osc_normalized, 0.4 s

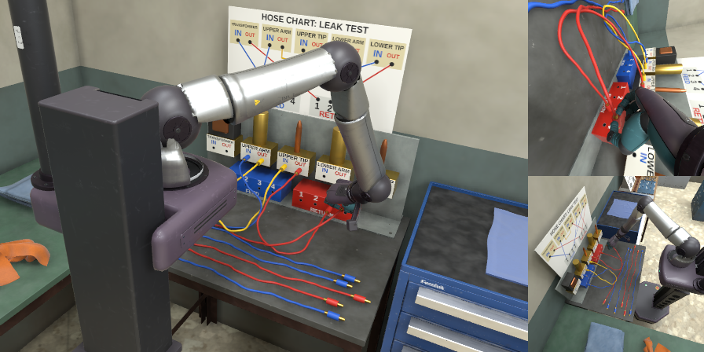R 596 -209 93, 65 -6 -76, 9 100 -1, 4, tips 18 33 107, 18 59 109, 6 46 62, -10 43 55, -22 42 50. Base. Camera -553 -469 802, 80 36 -47, 44 -90 5

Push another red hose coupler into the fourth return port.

[0.124, 0.015, -0.259, 0.004, -0.006, 0.049, 1.00, 0.000, 0.000, 0.000, 0.000, 0.000, 0.000, 0.000, 0.000, 0.000, 0.000, 0.000, 0.000, 0.000, 0.000, 0.000, 0.000, 0.000, 0.000]
